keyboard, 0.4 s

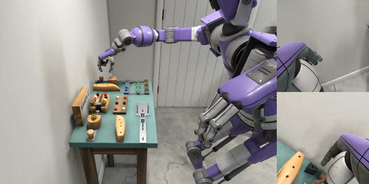R -190 470 1012, -9 100 -1, -100 -9 -1, 21, tips 15 21 125, 15 70 125, 6 44 74, -10 40 66. L 172 241 266, 0 100 0, 99 0 17, 96, tips 15 12 123, 21 -106 124, 4 -106 125, -13 -107 122. Base. Camera 573, 0 52 85, 100 0 0

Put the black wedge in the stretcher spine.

R> a40 f41 w1 j2 x13 thumb 1 4 -1 index 1 -6 -1
